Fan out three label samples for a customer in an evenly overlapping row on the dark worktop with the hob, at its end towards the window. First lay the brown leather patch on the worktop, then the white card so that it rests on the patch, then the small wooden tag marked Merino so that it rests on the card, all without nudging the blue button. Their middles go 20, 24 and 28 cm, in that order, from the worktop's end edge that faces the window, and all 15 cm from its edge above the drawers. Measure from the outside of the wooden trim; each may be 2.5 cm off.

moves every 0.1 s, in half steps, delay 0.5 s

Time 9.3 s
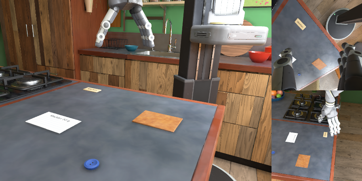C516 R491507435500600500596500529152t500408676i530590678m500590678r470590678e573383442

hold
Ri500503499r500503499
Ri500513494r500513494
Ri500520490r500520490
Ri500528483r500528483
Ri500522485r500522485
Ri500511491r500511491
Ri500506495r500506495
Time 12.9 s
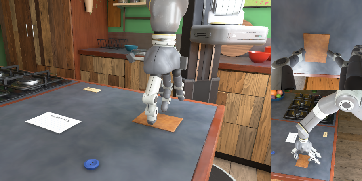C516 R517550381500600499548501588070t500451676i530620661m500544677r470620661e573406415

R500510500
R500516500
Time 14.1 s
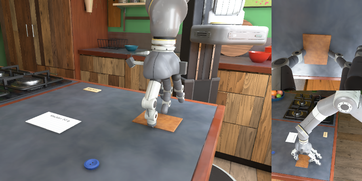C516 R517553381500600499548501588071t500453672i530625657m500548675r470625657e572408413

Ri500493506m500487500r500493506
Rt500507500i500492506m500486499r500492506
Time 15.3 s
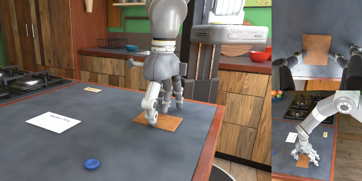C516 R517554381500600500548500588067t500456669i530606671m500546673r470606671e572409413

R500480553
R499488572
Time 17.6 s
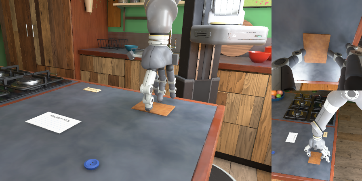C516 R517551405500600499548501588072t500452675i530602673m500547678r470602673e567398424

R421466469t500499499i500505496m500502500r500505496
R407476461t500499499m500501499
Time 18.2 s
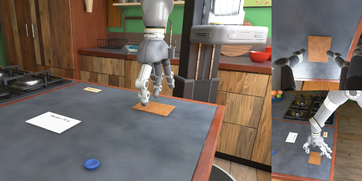C516 R511546403499600499548501588065t500455674i530622659m500543676r470622659e567397426

R403504460m500501500
R404506463
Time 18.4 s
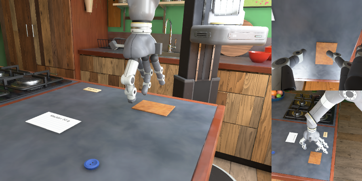C516 R501543398500600499548501588066t500454674i530624657m500543676r470624657e563401424

R407510461
R412512462
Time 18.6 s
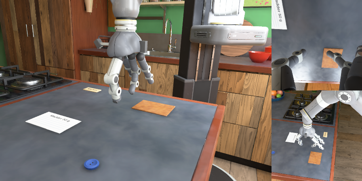C516 R490541394500600499548500588066t500454673i530625657m500543675r470625657e558406422

R421512469
R430516473
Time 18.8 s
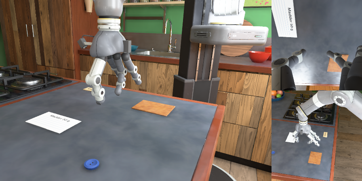C516 R479541390500600499548501588066t500454672i530625657m500543675r470625657e552413420

R442522476
R459524482
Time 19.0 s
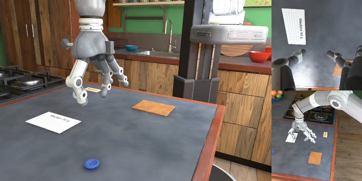C516 R469542385500600499548500588067t500454672i530625657m500544675r470625657e546421420

R480522491
R495516497
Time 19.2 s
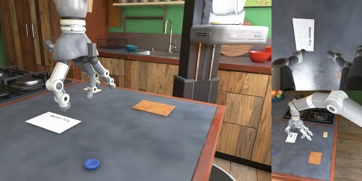C516 R459543381500600499548500588067t500454672i530625657m500544675r470625657e539431419

hold
hold
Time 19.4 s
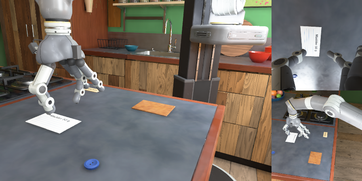C516 R451545378500600499548500588067t500454672i530625657m500544675r470625657e533442421

hold
hold
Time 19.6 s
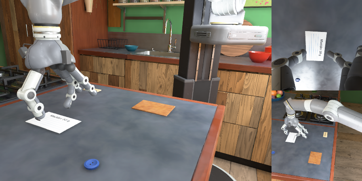C516 R446548376500600499548500588067t500454672i530625657m500544675r470625657e529451423

R502510499
R505522497
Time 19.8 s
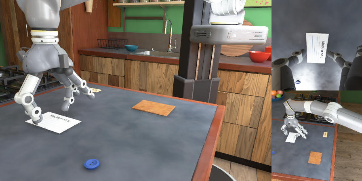C516 R445550376500600499548501588067t500454672i530625657m500544675r470625657e528454424

R502528499
R500528498
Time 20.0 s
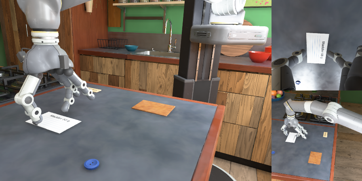C516 R445550376500600499548502588067t500454672i530625657m500544675r470625657e528454423

R500524500t500503496m500495494
R500522500t500505492m500494492
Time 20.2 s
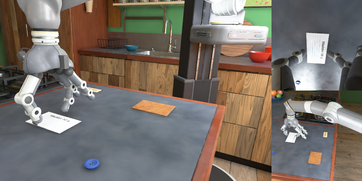C516 R445550376499600498548502588067t500454672i530625657m500544675r470625657e529453423

Rm500493492
R503516505500500500500t500505494m500495493
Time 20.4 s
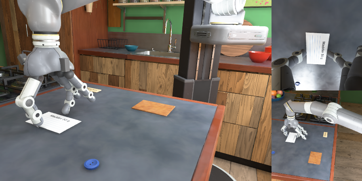C516 R446552376500600498548502588067t500454672i530625657m500544675r470625657e529455423

Rm500495494
Rt500504497m500495496
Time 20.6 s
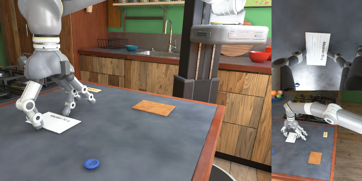C516 R446553376499600499548501588067t500454672i530625657m500544673r470625657e528457423

Rt500501502m500495498
Rt500498505m500494498
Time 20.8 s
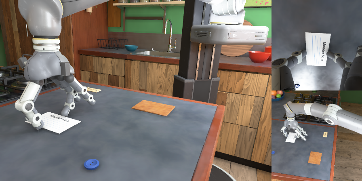C516 R446554375499600498548502588062t500455669i530625657m500540669r470625657e528457423

R501502502
Rt500500504
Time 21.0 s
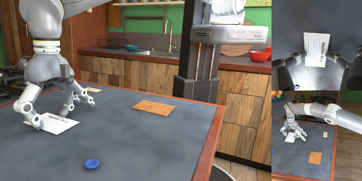C516 R446555375499600497548503588056t500457664i530625657m500537664r470625657e529456423

hold
hold
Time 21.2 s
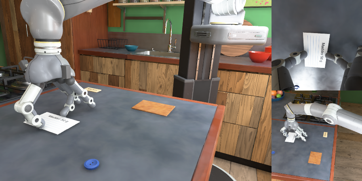C516 R446556375499600497548503588055t500458662i530625657m500537662r470625657e529456423

Rt500503499i500499500m500498500r500499500
Rt500505495i500496503m500496499r500496503
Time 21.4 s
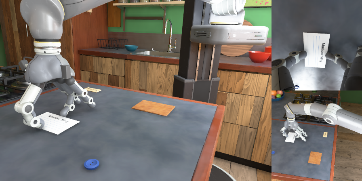C516 R446556375499600497548503588057t500457664i530625657m500537662r470625657e529456423

Ri500493506r500493506
Ri500495504r500495504
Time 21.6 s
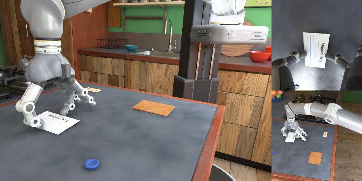C516 R446555375498600497548503588056t500457666i530625657m500536661r470625657e529455423

Ri500495504r500495504
Ri500495504r500495504
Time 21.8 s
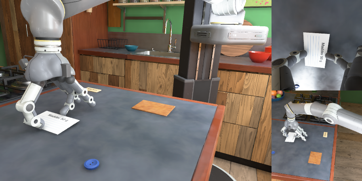C516 R446555375498600497547503588056t500457666i530625657m500536661r470625657e529455423

hold
hold
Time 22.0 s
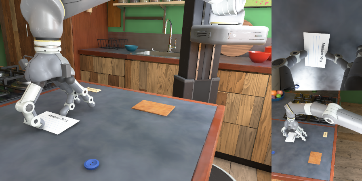C516 R446555375498600497547503588056t500458665i530623658m500537662r470623658e529455423

R501498502
R501490502
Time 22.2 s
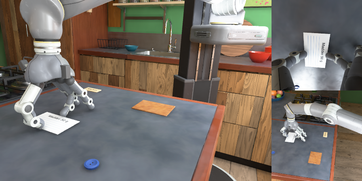C516 R446556375499600497548503588056t500458663i530619662m500537662r470619662e529456423

R506484501i500498502r500498502
R511478505
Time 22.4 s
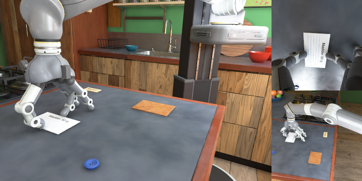C516 R446556375499600498548503588056t500458662i530617663m500538662r470617663e529456423

R526474512
R542472520i500503497r500503497
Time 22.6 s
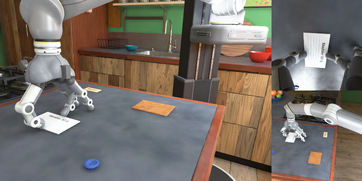C516 R446556375499600498548502588057t500458662i530616664m500538662r470616664e528456423

R558472531
R571476538
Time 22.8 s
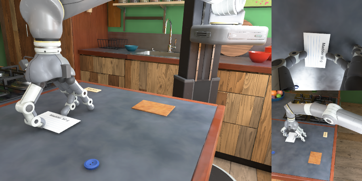C516 R446555376499600498548502588056t500458663i530615665m500538662r470615665e529455423

R580482542i500497502r500497502e549408502
R586486545i500496503r500496503e548414507
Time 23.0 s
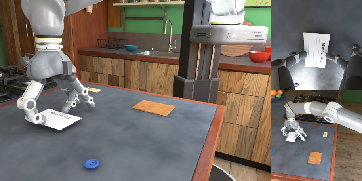C516 R447553376499600498548502588056t500458662i530615666m500537662r470615666e530451422

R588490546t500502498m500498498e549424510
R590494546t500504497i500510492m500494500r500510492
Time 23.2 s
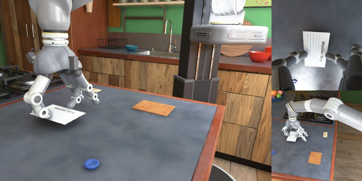C516 R451550378499600498548503588054t500459662i530614666m500536662r470614666e534442420

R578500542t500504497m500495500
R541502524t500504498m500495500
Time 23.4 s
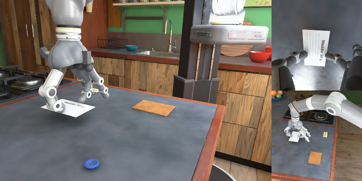C516 R459547382499600497548503588051t500460662i530617663m500535661r470617663e540431419

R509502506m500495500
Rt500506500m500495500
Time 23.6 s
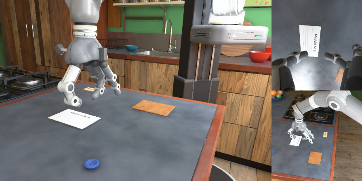C516 R469546387498600497548503588047t500462661i530614665m500533661r470614665e545420421

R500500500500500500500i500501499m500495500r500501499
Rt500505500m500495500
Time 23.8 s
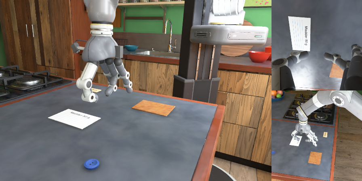C516 R479545392498600497548503588044t500464659i530615665m500531660r470615665e551412422

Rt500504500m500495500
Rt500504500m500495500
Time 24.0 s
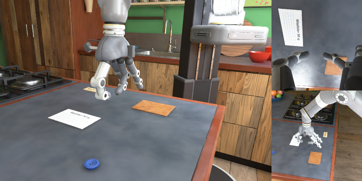C516 R484545395498600497548503588039t500466658i530623658m500528660r470623658e554409423

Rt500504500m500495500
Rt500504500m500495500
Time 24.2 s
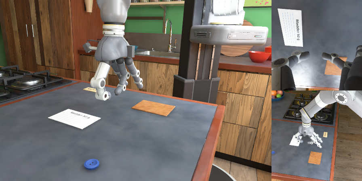C516 R484545395499600498548503588034t500468658i530624658m500525660r470624658e553409423

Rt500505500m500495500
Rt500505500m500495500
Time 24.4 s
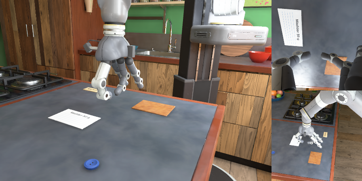C516 R484545395498600497548503588028t500471658i530624657m500522660r470624657e554409423

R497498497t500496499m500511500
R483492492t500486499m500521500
